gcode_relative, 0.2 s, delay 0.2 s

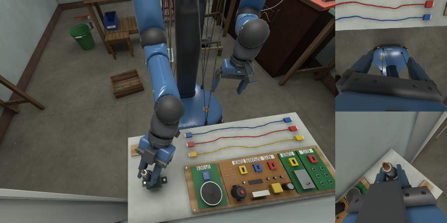R 670 -269 147, 57 -40 -71, -57 -82 0, 32. L 378 62 146, 7 -11 -99, -20 -98 9, 94. Base. Camera 750 -182 637, -52 0 -85, 10 99 -7

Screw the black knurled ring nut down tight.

T1 G91 G1 X0.3 Y0.1 Z-0.1 A0.0 B-0.1 C-11.0 S22.5
